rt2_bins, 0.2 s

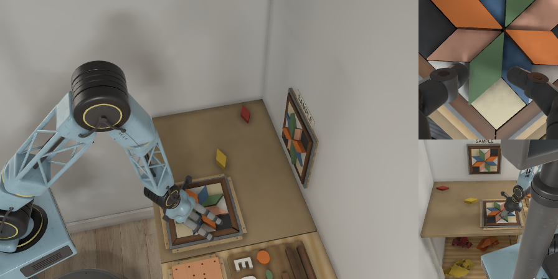R 549 -78 53, 30 15 -94, 43 -90 0, 44, tips 0 -35 176, 30 124 157, 0 32 178, -30 125 156. Base. Camera 255 -829 1376, 31 58 -76, 86 -51 -4

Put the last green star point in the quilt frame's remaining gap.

0 128 128 137 128 128 128 181 128 128 128 128 128 128 128 128 128 128 128 128 128 128 128
